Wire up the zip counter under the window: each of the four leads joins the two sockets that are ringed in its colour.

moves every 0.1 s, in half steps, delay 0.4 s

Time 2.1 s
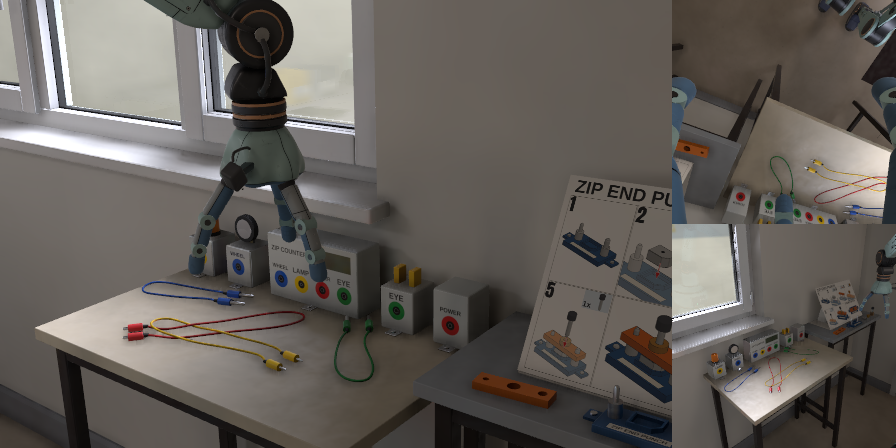C517 R476582490499600500428499569142t500418647i571541647m429541647e403477469

hold
B501502500
B505506500
B510513500
B515519500
B520525500
B523529500
B526532500
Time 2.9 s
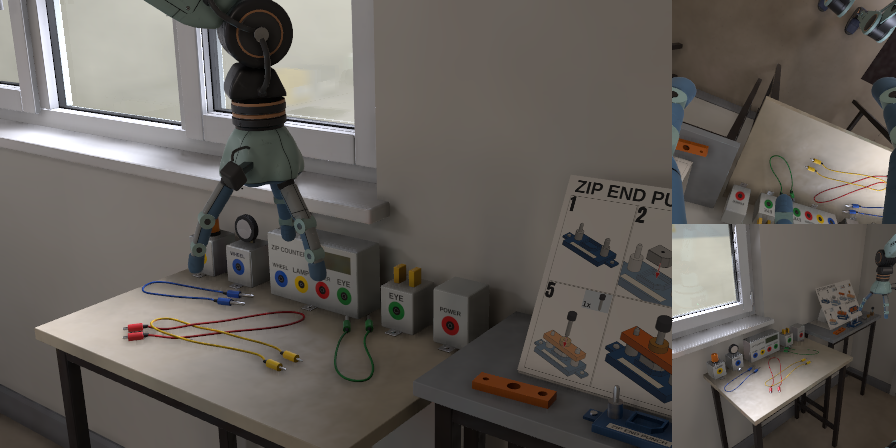C517 R475582491499600500428499569142t500418647i571541647m429541647e403477470

B527534500
B527535500
B527534500
B526532500
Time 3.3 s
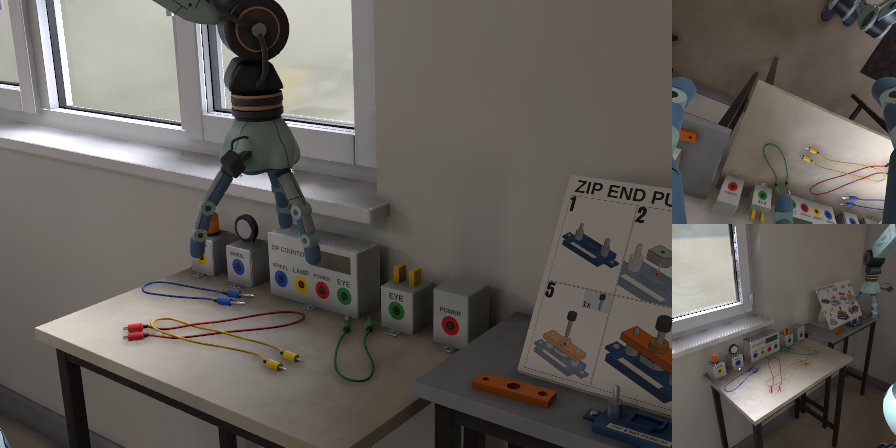C517 R473582506499600500428499569142t500418647i571541647m429541647e401477483

B524529500
B520526500
B516521500
B512515500
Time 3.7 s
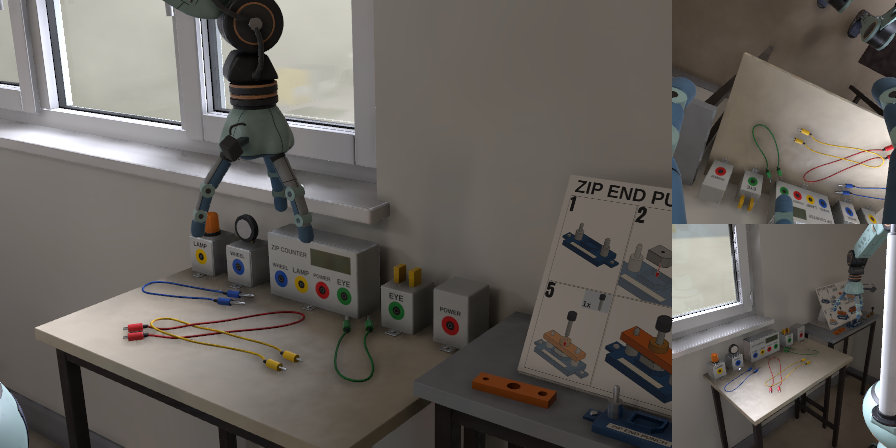C517 R471582525499600500428500569142t500418647i571541647m429541647e399477502

B507509500
hold
hold
R504506504500498502500t500502500i498499500m502499500
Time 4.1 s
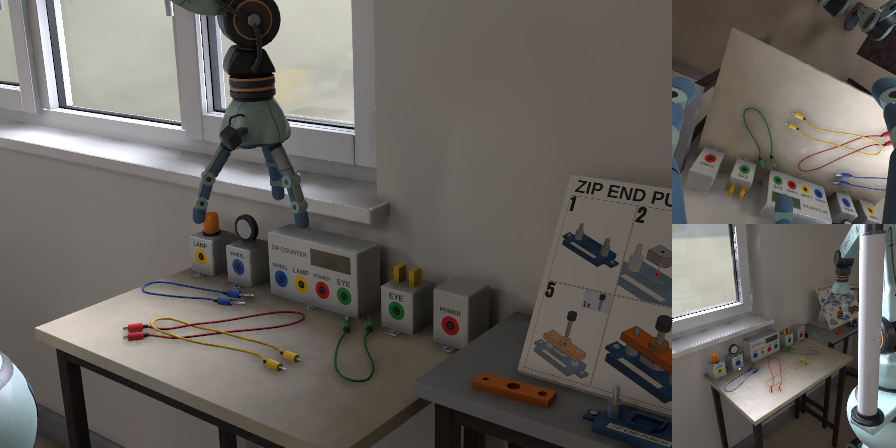C517 R469582539499600500428500569142t500418647i571541647m429541647e397477517

R509516515t500512500i490494500m510494500
R513524523500504504500
R516528527504512504500t500510500i491495500m509495500
R518534529506522504500t500507499i491495499m509495499
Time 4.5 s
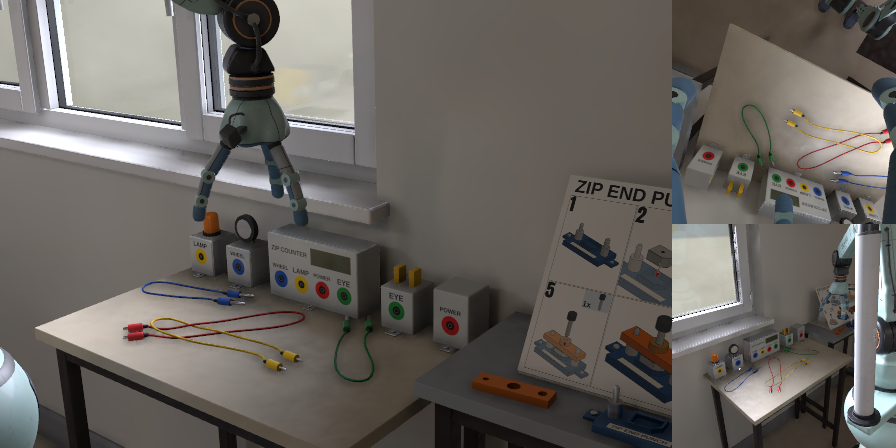C517 R469582540499600500428499569142t500418647i571541647m429541647e396477519

R520536533508532504500t500506500i491495500m509495500
R520538535508540506500t500505500i491495500m509495500
R520538535508544506500t500506500i490494500m510494500
R520538535508546506500t500507500i490494500m510494500
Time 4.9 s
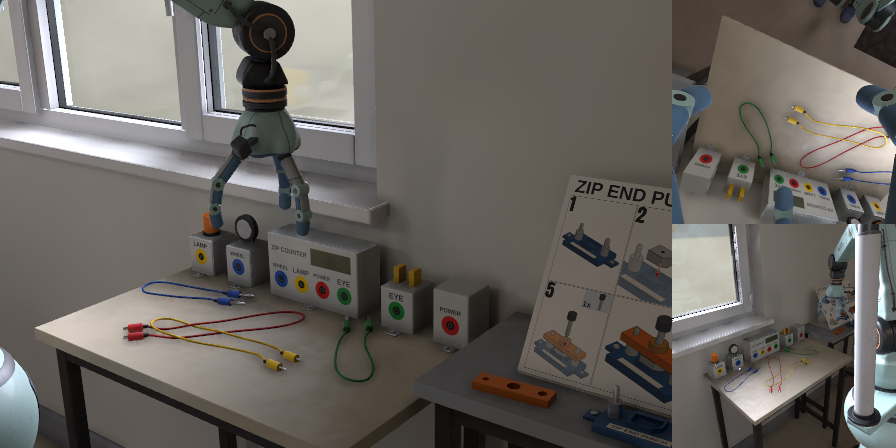C517 R472587545496600501432497573122t500431647i560534647m440534647e402479522

R520538533510550507500t500508500i490494500m510494500
R518538533510552509500t500508500i490494500m510494500
R520538533510554509500t500508500i490494500m510494500
R520538535507556510500t500508500i489494500m511494500
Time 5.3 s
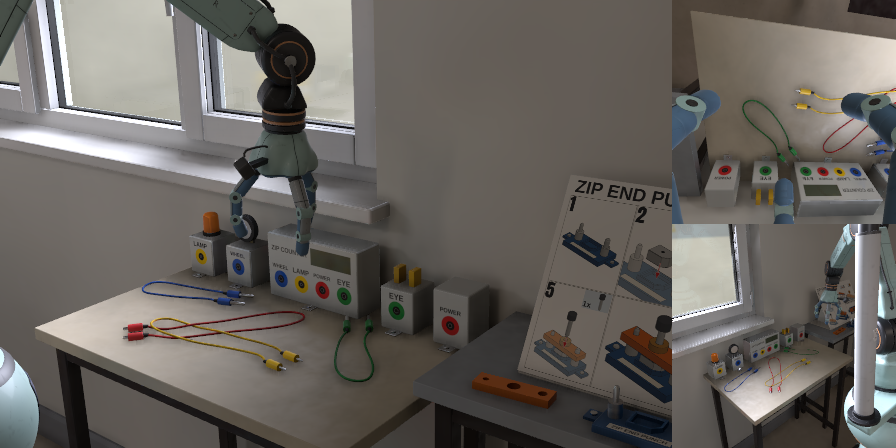C517 R476595553493599508457490590100t500438647i549528647m451528647e411484525

R520538535507558510500t500508500i489494500m511494500
R520538533507560512500t500511500i489494500m511494500
R518538533507560514500t500512500i489494500m511494500
R518538533509560515500t500512500i490494500m510494500
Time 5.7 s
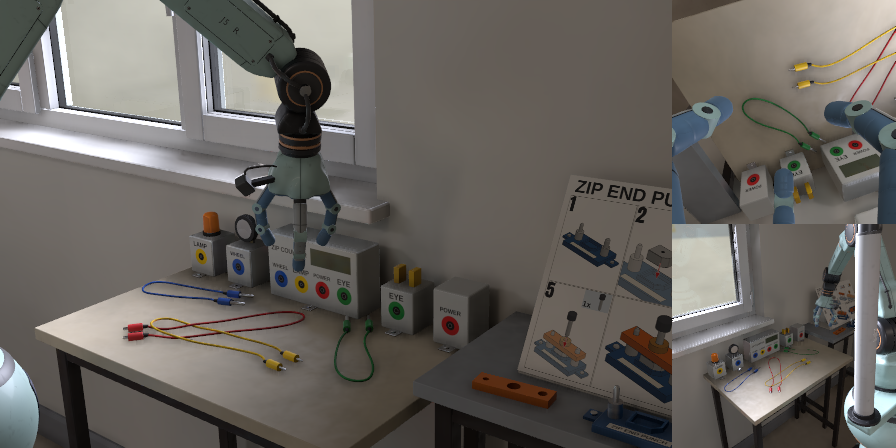C517 R480604561491598517496483598076t500448647i537521647m463521647e419490528

R520538535509562515500t500512500i495497500m505497500
R520536535507562516500t500513500i496497500m504497500
R520538533507564518500t500512500
R518538533507564520500t500508497i488493495m512493495
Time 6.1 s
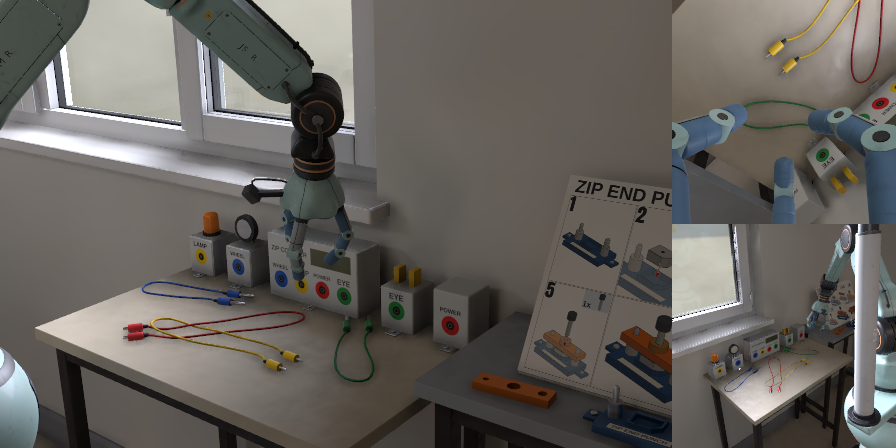C517 R484612569490596526541480589049t500460647i525514647m475514647e426496531

R518538533507564520500t500504500i499500500m501500500
R520538535507564520500
R520538535509564523500
R520538533509566523500
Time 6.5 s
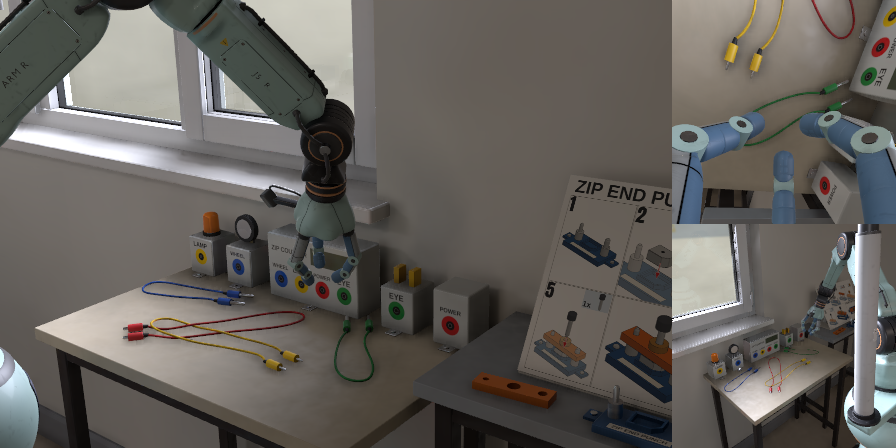C517 R489620577492594534580485559031t500475647i520511647m480511647e432503533

R518538533509564523500
R518538533509564525500
R520538535509564527500
R520538533509564527500
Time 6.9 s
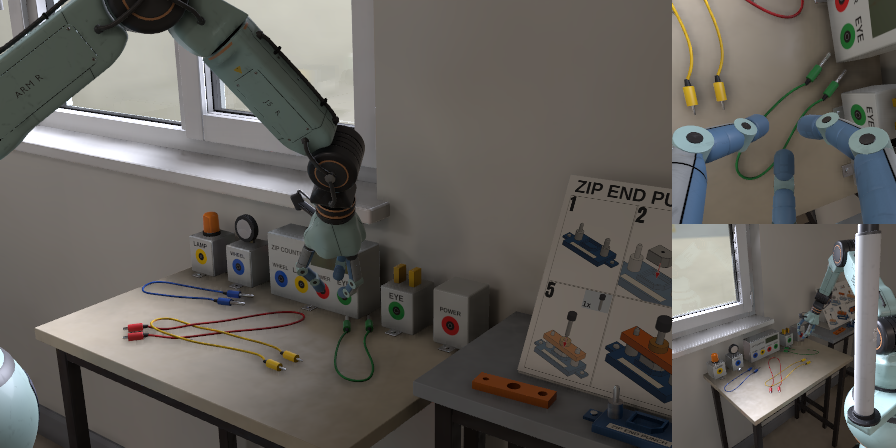C517 R493628585495591542599499514028t500478647i519511647m481511647e437510536

R520538533509564527500
R520538533511562527500
R520538533511558525500
R518534529509552523500
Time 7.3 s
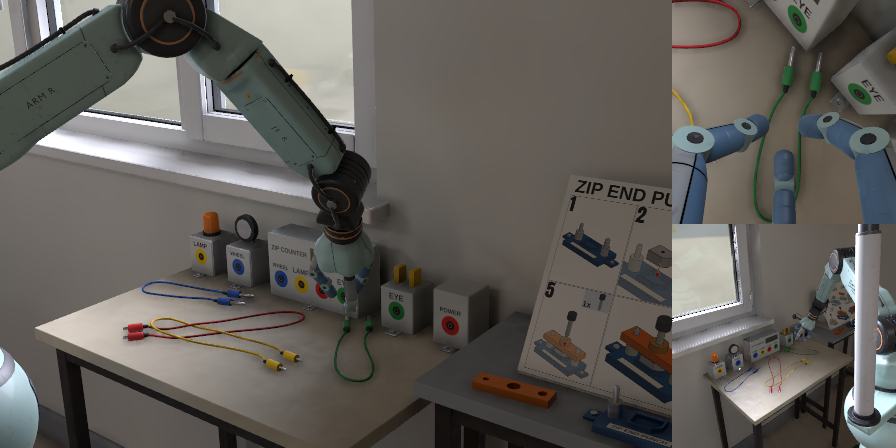C517 R497637592499588548593519467028t500478647i519511647m481511647e442518539

R517530525507540516500
R513522519506522508500
R509516513
hold
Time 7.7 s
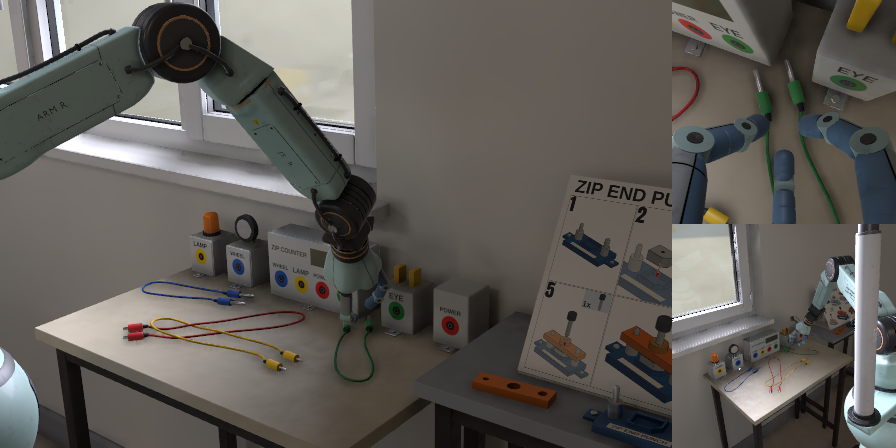C517 R502645600504585553564538433028t500478647i519511647m481511647e445527543

hold
R500500500
hold
hold
